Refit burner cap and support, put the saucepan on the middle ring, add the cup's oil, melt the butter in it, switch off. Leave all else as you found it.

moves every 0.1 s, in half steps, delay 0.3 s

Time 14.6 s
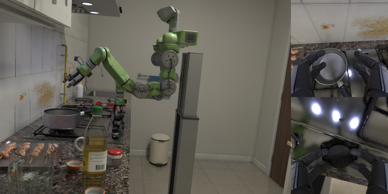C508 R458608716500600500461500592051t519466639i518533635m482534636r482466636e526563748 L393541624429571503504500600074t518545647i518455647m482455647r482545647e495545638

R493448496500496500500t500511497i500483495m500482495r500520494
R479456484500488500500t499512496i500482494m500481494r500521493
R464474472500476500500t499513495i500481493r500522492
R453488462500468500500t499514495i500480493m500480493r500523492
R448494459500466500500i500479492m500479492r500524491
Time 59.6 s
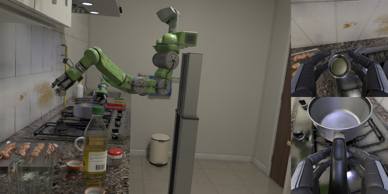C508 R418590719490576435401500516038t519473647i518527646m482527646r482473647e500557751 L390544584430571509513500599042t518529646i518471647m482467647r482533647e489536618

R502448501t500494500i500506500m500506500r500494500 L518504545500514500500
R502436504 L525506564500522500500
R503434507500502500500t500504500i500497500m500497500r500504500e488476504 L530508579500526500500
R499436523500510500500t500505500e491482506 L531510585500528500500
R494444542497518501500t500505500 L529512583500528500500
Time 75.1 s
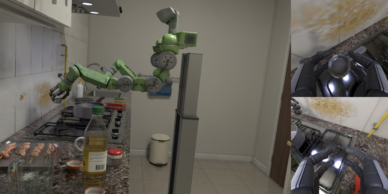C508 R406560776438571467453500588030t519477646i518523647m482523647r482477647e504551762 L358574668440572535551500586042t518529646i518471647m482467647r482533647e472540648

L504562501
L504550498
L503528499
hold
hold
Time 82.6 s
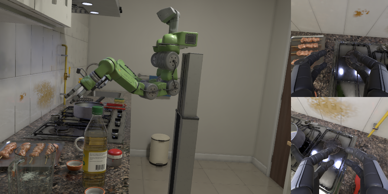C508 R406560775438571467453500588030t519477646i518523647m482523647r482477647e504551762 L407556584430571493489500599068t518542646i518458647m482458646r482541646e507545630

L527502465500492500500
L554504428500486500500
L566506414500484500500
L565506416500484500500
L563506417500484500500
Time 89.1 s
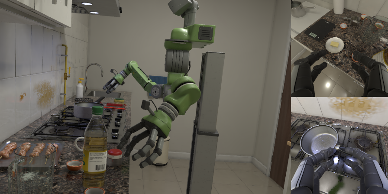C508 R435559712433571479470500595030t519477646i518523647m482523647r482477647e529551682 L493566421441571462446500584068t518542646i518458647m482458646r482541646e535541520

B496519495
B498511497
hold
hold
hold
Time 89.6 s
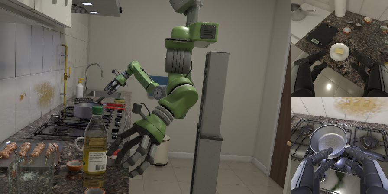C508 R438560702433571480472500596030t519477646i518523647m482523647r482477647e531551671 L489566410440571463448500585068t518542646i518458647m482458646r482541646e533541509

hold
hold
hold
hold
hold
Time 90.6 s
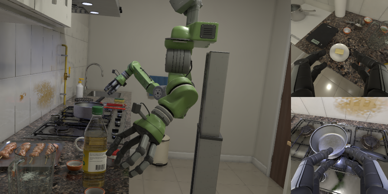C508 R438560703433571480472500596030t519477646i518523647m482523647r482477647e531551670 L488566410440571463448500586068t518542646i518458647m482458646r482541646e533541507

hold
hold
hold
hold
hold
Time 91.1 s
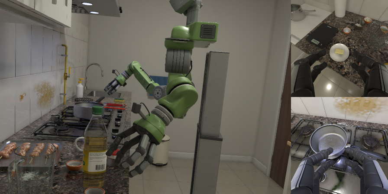C508 R438560702433571480472500596030t519477646i518523647m482523647r482477647e531551670 L488566410440571463448500586068t518542646i518458647m482458646r482541646e533541507

hold
hold
hold
hold
hold
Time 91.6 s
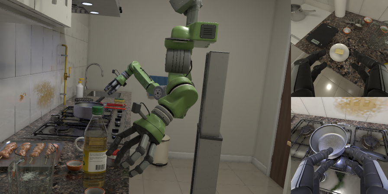C508 R438560702433571480472500596030t519477646i518523647m482523647r482477647e531551670 L488566410440571463448500586068t518542646i518458647m482458646r482541646e533541507

hold
hold
hold
hold
hold
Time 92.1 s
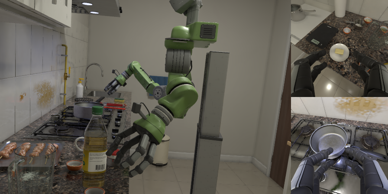C508 R438560702433571480472500596030t519477646i518523647m482523647r482477647e531551670 L488566410440571463448500586068t518542646i518458647m482458646r482541646e533541507

hold
hold
hold
hold
hold
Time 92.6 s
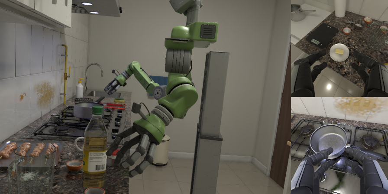C508 R438560702433571480472500596030t519477646i518523647m482523647r482477647e531551670 L488566410440571463448500586068t518542646i518458647m482458646r482541646e533541507

hold
hold
hold
hold
L490512493500502500500m500499500r500501500
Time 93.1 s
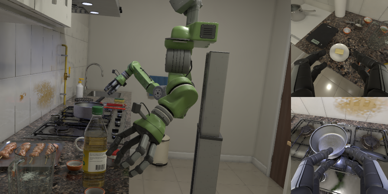C508 R438560702433571480472500596030t519477646i518523647m482523647r482477647e531551670 L488566410440571463448500586068t518542646i518458647m482458646r482541646e533541507

L474528485500504500500
L460540477500508500500
L454548472499508502500
L451552473499508502500
L453552474500508500500
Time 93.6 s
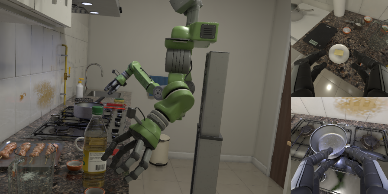C508 R438560703433571480472500596030t519477646i518523647m482523647r482477647e531551670 L483571407439571466451500587068t518542646i518458647m482458646r482542646e531541504

L453548474498508499500
L457546474497508501500
L465536480
L477522487499502502500
L491510496500502500500
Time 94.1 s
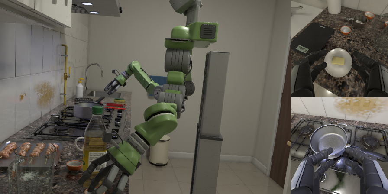C508 R438560702433571480472500596030t519477646i518523647m482523647r482477647e531551670 L469586399436571471459500591068t518542646i518458647m482458646r482542646e525540493

hold
hold
hold
L502498501
hold
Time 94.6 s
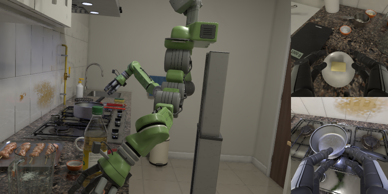C508 R438560703433571480472500596030t519477646i518523647m482523647r482477647e531551670 L466589398435571472460500592068t518542646i518458647m482458646r482542646e523539491

L502502501t500499500i500501500m500501500r500499500
L501518498500502500500t500495500i500507499m500507500r500493500
L501532498499504502500t500499500i500501500m500501500r500499500
L503536499
L503532499500502500500m500498500
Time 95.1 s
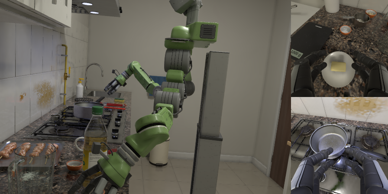C508 R438560702433571480472500596030t519477646i518523647m482523647r482477647e531551670 L466591397435571472461500592065t518540646i518460647m482459646r482540646e523539490

L502528501
L502522501
L503522502
L503518502
hold
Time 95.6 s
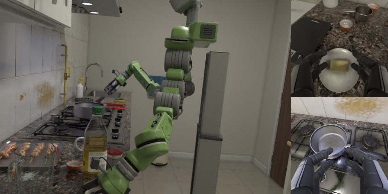C508 R438560702433571480472500596030t519477646i518523647m482523647r482477647e531551670 L466600397434571474462500593065t518541646i518460647m482460646r482540646e523540487

L502502501
hold
Lt500497500i500503500m500503500r500497500
Lt500495500i500505500m500505500r500495500
Lt500495500m500505500
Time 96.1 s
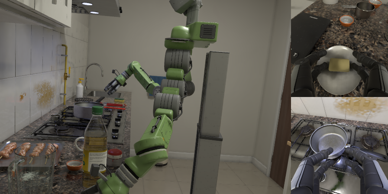C508 R438560702433571480472500596030t519477646i518523647m482523647r482477647e531551670 L466603397434571473462500593065t518541646i518460647m482460646r482541646e523541487

Lt500495500i500505500m500505500r500495500
Lt500495500i500505500m500505500r500495500
Lt500499500i500502500m500502500r500498500
Lt500496499i500507499m500508499r500492499
Lt500498500i500502500m500503500r500497500
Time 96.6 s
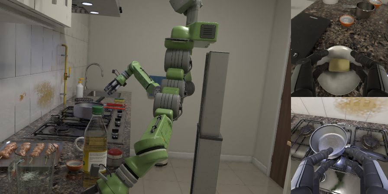C508 R438560702433571480472500596030t519477646i518523647m482523647r482477647e531551670 L466603397434571473462500593053t518534647i518465647m482465646r482535646e523541487

Lt500498500i500503500m500504500r500496500
Lt500495500i500508499m500510499r500491499
Lt500499500i500502500m500502500r500498500
Lt500502500i500497500m500503500r500497500
Lm500503500r500496500
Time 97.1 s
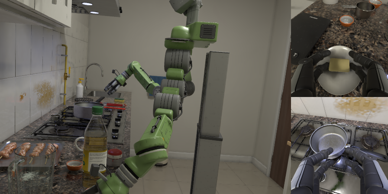C508 R438560702433571480472500596030t519477646i518523647m482523647r482477647e531551670 L466603397434571473462500593045t518530646i518470647m482466647r482534647e523541487

hold
Lm500505499r500495499
Lr500494499
Lm500506499
hold
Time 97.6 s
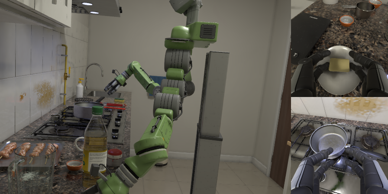C508 R438560702433571480472500596030t519477646i518523647m482523647r482477647e531551670 L466603397434571473462500593046t518531646i518469646m482466647r482534647e523541487

L502490501m500506499r500493499
L502468501
L502444501m500507499
L502428504r500493499
L502418504
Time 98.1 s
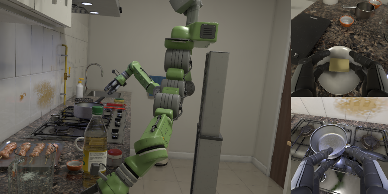C508 R438560702433571480472500596030t519477646i518523647m482523647r482477647e531551670 L466602397434571473462500593047t518531646i518469646m482467647r482533647e523541487

L502414504m500508499r500492499
L502414504
L500416507
L500414512500500500500r500492499
L499412521500498500500m500508499
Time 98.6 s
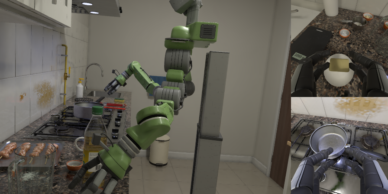C508 R438560703433571480472500596030t519477646i518523647m482523647r482477647e531551670 L466579397435571473462500592047t518531646i518469646m482468647r482532647e523535489

L498410529
L497410538500498500500
L496408543501496498500
L496410547503496499500
L494412549503496499500e496478524
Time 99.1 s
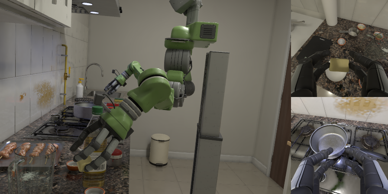C508 R438560702433571480472500596030t519477646i518523647m482523647r482477647e531551670 L465556403435571471460501592047t518531646i518469646m482469647r482531647e523528494

L493416548501496498500m500507498e493480522
L494426542501496498500
L497444534
L500464522502498501500r500493498
L502482511
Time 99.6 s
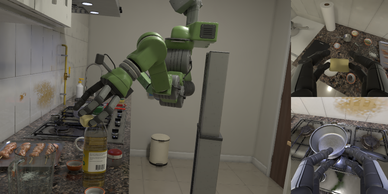C508 R438560702433571480472500596030t519477646i518523647m482523647r482477647e531551670 L462533415438572469456501590047t518531646i518469646m482469646r482531647e521522501

L502494504500500500500m500506499
hold
hold
hold
Lr500494499
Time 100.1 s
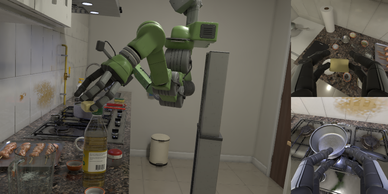C508 R438560702433571480472500596030t519477646i518523647m482523647r482477647e531551670 L462528418438572469455500589047t518531646i518469646m482469646r482531646e521520502

hold
hold
L499494516
L493490541500502500500m500505499
L485486571500504500500r500495499
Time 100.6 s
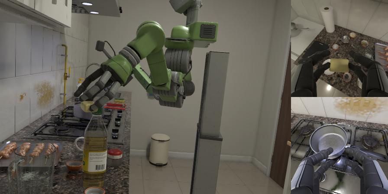C508 R438560703433571480472500596030t519477646i518523647m482523647r482477647e531551670 L462528418438572469455500589047t518531646i518469646m482469646r482530646e521520502

L478482596501506498500m500505499
L474480610501506498500m500505500r500495500
L470480616501508498500
L467484617503508499500
L464488617503510499500r500495499
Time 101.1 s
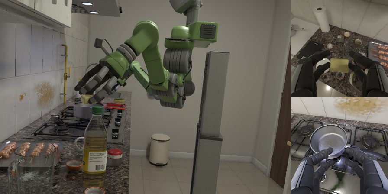C508 R438560703433571480472500596030t519477646i518523647m482523647r482477647e531551670 L457525438437572470458501591047t518531646i518469646m482469646r482531646e520524514

L459496614503512499500
L456500612501512498500r500496499
L450506613501514498500m500504499
L447510611503516499500
L443516606503518499500
